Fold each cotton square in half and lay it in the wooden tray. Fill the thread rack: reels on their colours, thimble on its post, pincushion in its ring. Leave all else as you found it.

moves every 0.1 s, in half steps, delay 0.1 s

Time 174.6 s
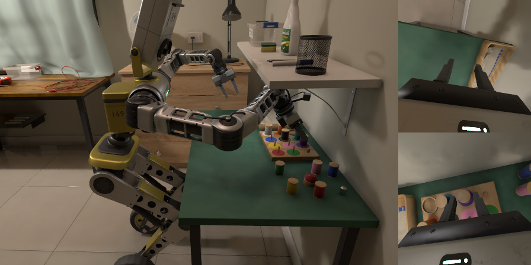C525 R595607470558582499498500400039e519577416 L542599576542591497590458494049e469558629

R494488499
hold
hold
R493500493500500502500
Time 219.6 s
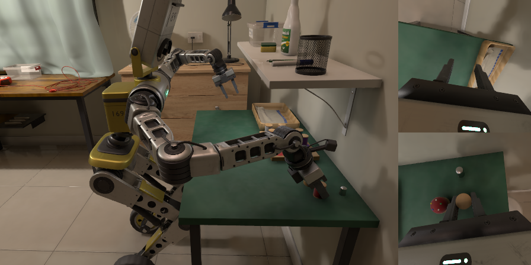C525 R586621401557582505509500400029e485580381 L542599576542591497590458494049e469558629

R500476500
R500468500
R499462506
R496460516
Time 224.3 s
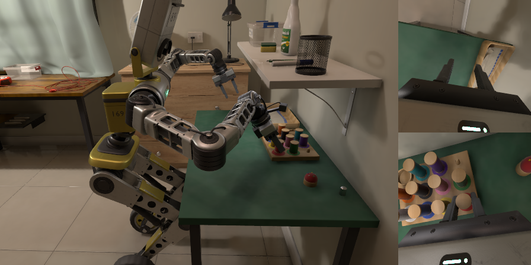C525 R573615457557582499498500400029e505581396 L542599576542591497590458494049e469558629

R500508500
hold
R500502500
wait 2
R498500500500500502510
R498500500500498502500
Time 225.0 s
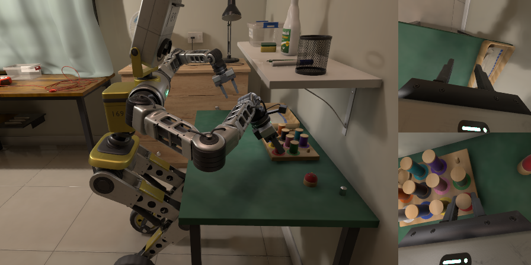C525 R572616457557582498498500400031e505582396 L542599576542591497590458494049e469558629

R500498500
hold
R500498500
R498494500
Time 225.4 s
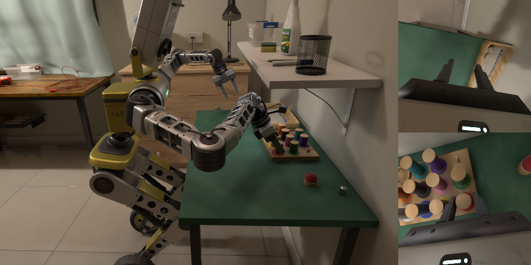C525 R572616457557582499498500400039e505582396 L542599576542591497590458494049e469558629

R492484501
R486474500
R482466501
R482466499
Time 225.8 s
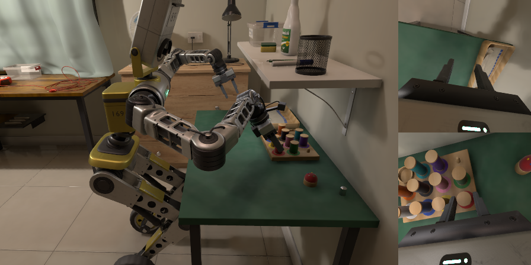C525 R570611457557582499499500400039e505580395 L542599576542591497590458494049e469558629

R484472500e497480493
R488478500
R494488501
hold
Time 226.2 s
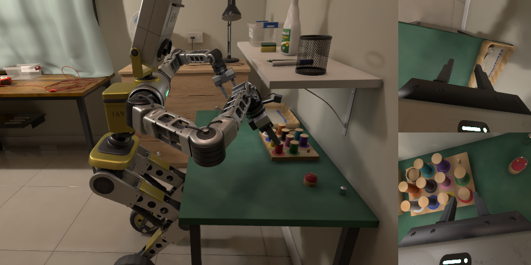C525 R567606457557582499498500400039e504577395 L542599576542591497590458494049e469558629

hold
R504502488
R508504475500500498497
R511506453
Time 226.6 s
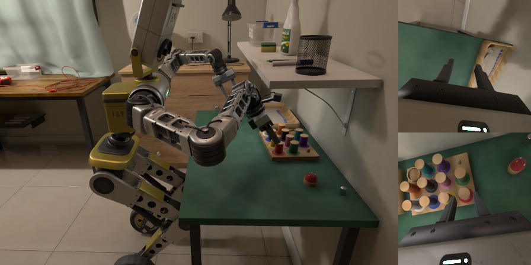C525 R568606454557582499498500400036e503577393 L542599576542591497590458494049e469558629

R516506436500498500500
R522504424
R526504421500498500500
R532506424
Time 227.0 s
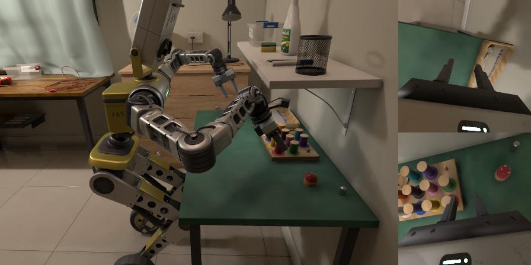C525 R572607441557582500500500400036e494578386 L542599576542591497590458494049e469558629

R540508425500498500500
R542508426
R542508426
R543506430e491498495
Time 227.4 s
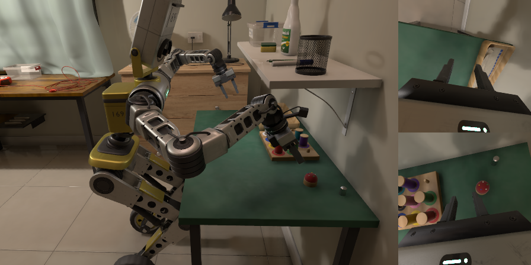C525 R580609424557582501501500400036e490578384 L542599576542591497590458494049e469558629

R543508432500498498500e502492500
R544510438e509500505
R545514448e517506511
R547518461
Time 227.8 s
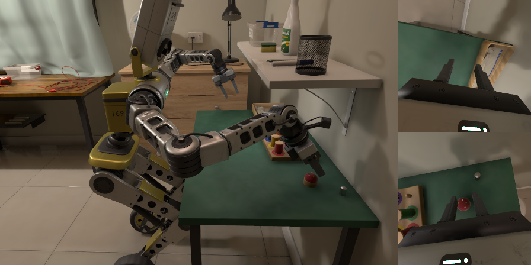C525 R589611410557582501502501400036e492578385 L542599576542591497590458494049e469558629

R547518469
R542520474
R536522479
R526522488
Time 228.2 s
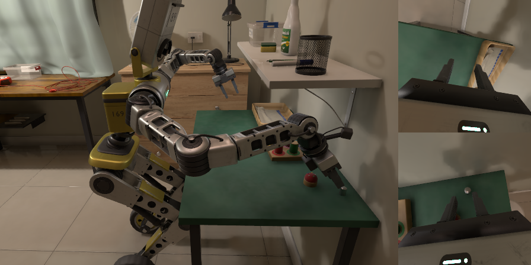C525 R599615403557582501502500400036e498580389 L542599576542591497590458494049e469558629

R519522495
R514520498
R510520500
R506514501
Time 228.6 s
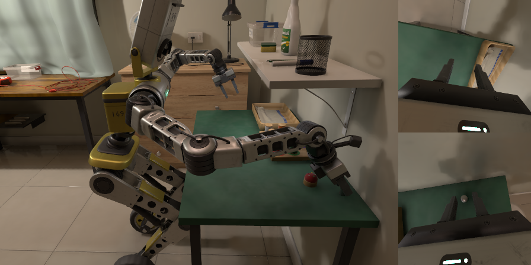C525 R603620402558582501502500400036e500582392 L542599576542591497590458494049e469558629

R504508501
R502504500
hold
hold
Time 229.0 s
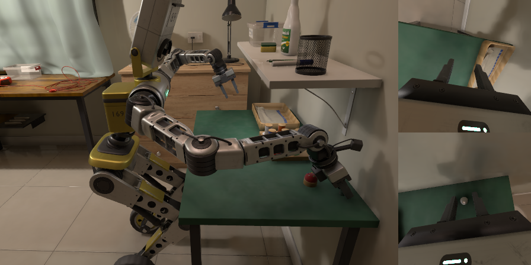C525 R604622402558582501502500400036e501582392 L542599576542591497590458494049e469558629

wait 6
R500500500500500500496
hold
R500500500500500500496
hold
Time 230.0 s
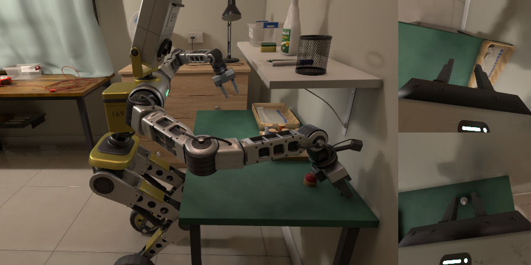C525 R604622402558582501502500400028e501582392 L542599576542591497590458494049e469558629

R500500500500500500496
hold
R500500500500500500496
hold
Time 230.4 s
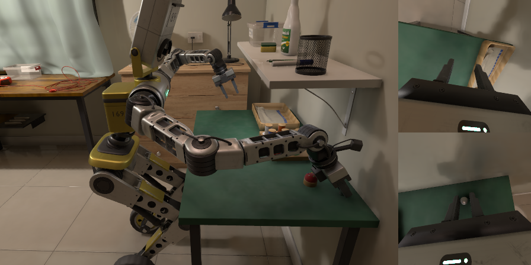C525 R604622402558582501502500400020e501582392 L542599576542591497590458494049e469558629

R500500500500500500496
hold
R500500500500500500496
hold
R500500500500500500496
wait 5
R500496500
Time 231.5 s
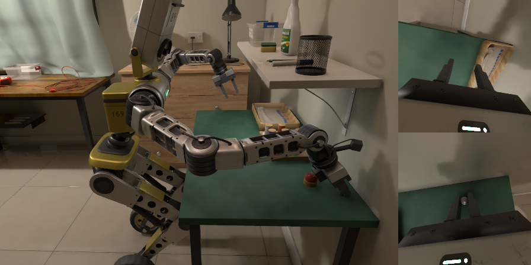C525 R604622402558582501502500400017e501582392 L542599576542591497590458494049e469558629

R498490502500500502500
R497482504
R496476510
R492478523
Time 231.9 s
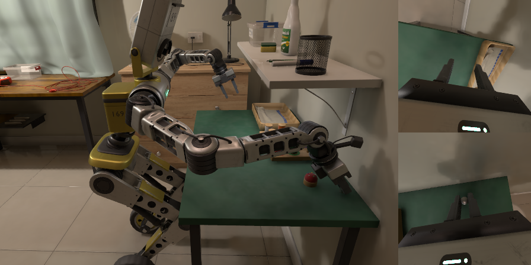C525 R603617404557582501502500400017e501581392 L542599576542591497590458494049e469558629

R490482537500502500500
R488488549
R486492561500502500500
R488496565500502500500e505492505
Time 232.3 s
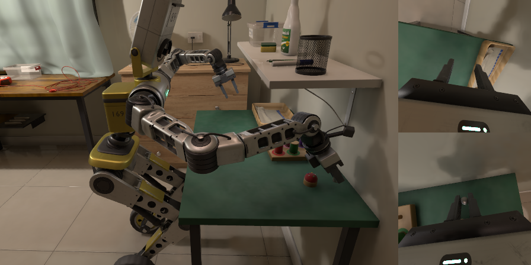C525 R600615415557582500500500400017e501580392 L542599576542591497590458494049e469558629

R488496565500502500500
R490494565500502500500
R492496567500502500500
R493496568500502500500
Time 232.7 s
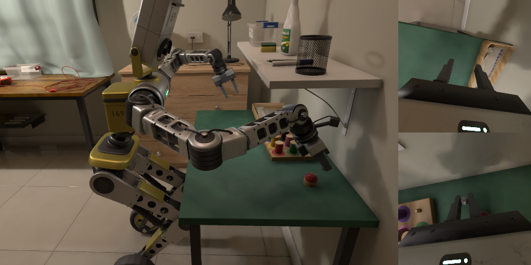C525 R599614428557582499498500400017e504579395 L542599576542591497590458494049e469558629

R496496566500502500500
R500494563
R501494561500502500500
R501492557500504500500
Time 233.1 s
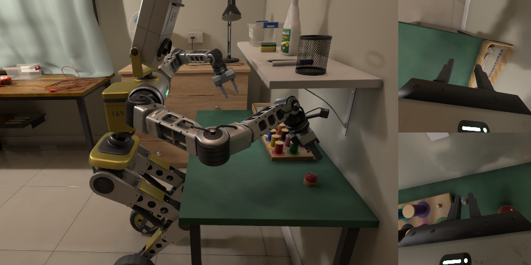C525 R598613442557582498497500400017e509580401 L542599576542591497590458494049e469558629

R502492549
R504494541
R504496537500502500500
R503498533
